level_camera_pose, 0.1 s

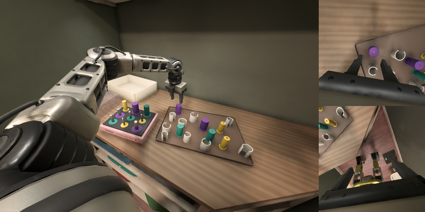R 283 165 23, 0 100 0, 72 0 -70, 110. L 103 319 545, 18 97 17, 69 0 -72, 53. Base. Head 44 34. Camera 435, 0 56 83, 100 0 0
R571541256500600500572500430110 L526580386518597517569500428053 B500500500 E500500

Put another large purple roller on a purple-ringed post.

L528583387519597518569500428053
